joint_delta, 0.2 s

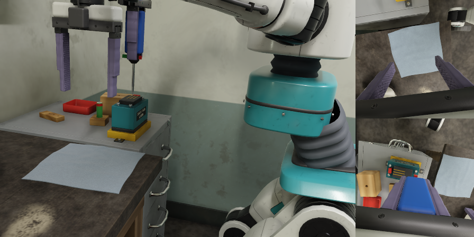R joints 110 -6 -90 68 -71 95 -120, 436 93 235, 0 0 -100, -25 97 0, 42. L joints 103 62 -91 109 -81 98 -32, 425 299 180, 1 0 -100, -99 -17 -1, 96. Torso joints 271. Base. Camera -1 836 329, 36 -89 -29, -92 -40 7

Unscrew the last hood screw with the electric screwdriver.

R506586508582503510501490 L486452501501497485547500 B500500500
